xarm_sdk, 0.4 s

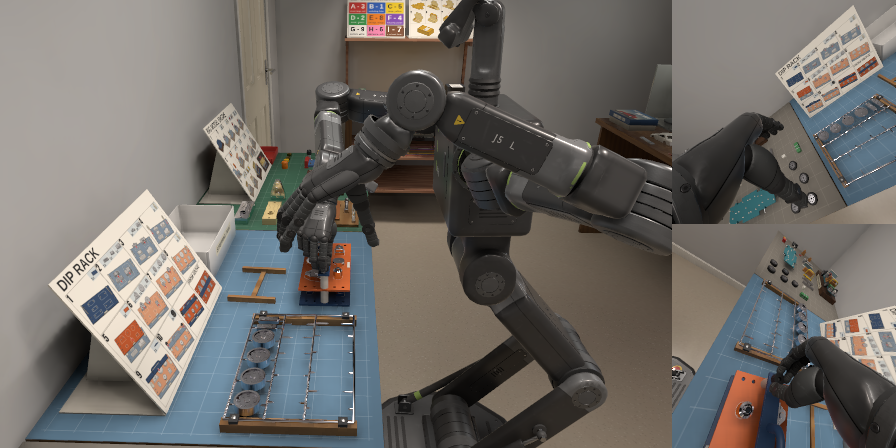R 340 77 110, 0 -1 -100, 25 97 0, 11, tips 20 32 125, 21 62 125, 4 54 125, -10 42 62, -21 41 56. L 305 473 370, 0 0 -100, -100 0 0, 96, tips 15 12 123, 21 -106 124, 4 -106 125, -13 -107 122, -28 -104 102. Base. Camera 273 1121 687, 3 -91 -42, -100 -4 0
right.set_servo_cartesian([340.3, 77.2, 110.1, -179.8, 0.3, 165.7])
right.set_gripper_position(96)
right.move_thumb(20.1, 32.4, 125.2)
right.move_index(20.6, 62.0, 125.3)
right.move_middle(4.2, 54.5, 125.5)
right.move_ring(-9.5, 41.9, 62.2)
right.move_little(-21.5, 41.0, 56.0)
left.set_servo_cartesian([304.9, 473.2, 370.3, -179.8, -0.1, -89.9])
left.set_gripper_position(850)
left.move_thumb(15.0, 12.0, 123.1)
left.move_index(21.1, -105.6, 124.2)
left.move_middle(4.0, -106.2, 125.3)
left.move_ring(-12.6, -106.9, 121.5)
left.move_little(-28.2, -104.4, 102.2)
base.move(0.0, 0.0, 0.0)

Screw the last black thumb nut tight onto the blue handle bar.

right.set_servo_cartesian([339.7, 77.4, 109.9, -179.7, 0.3, 165.7])
right.set_gripper_position(165)
right.move_thumb(13.0, 28.5, 125.0)
right.move_index(28.0, 62.5, 125.2)
right.move_middle(4.0, 62.1, 125.5)
right.move_ring(-9.6, 41.9, 62.4)
right.move_little(-21.0, 41.0, 55.2)
left.set_servo_cartesian([304.5, 473.3, 370.4, -179.8, -0.1, -89.9])
base.move(0.0, -0.1, 0.0)
